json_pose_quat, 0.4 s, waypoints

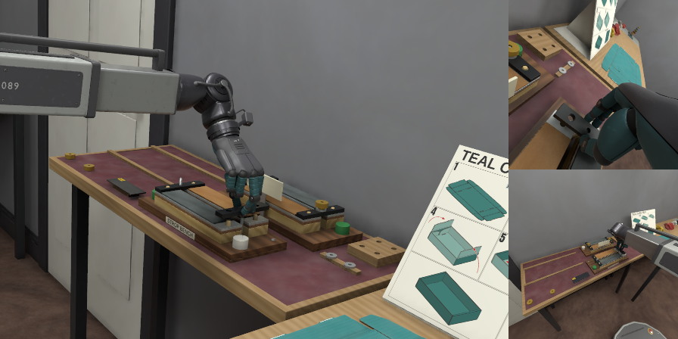R 696 67 85, 0 0 -100, 28 -96 0, 19, tips 16 29 122, 24 63 123, 7 63 123, -7 29 64, -17 31 57. Base. Camera 200 -1090 527, 39 88 -28, 92 -38 9
{"arm": {"position": [0.696, 0.067, 0.085], "rotation": [0.001, 0.990, 0.143, 0.000], "gripper": 0.019, "thumb": [0.016, 0.029, 0.122], "index": [0.024, 0.063, 0.123], "middle": [0.007, 0.063, 0.123], "ring": [-0.007, 0.029, 0.064], "little": [-0.017, 0.031, 0.057]}, "base": [0.000, 0.000, 0.000]}

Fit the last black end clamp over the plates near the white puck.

{"arm": {"position": [0.696, 0.067, 0.077], "rotation": [0.001, 0.990, 0.139, 0.000], "gripper": 0.005, "thumb": [0.018, 0.051, 0.114], "index": [0.022, 0.052, 0.120], "middle": [0.006, 0.053, 0.119], "ring": [-0.008, 0.028, 0.064]}}
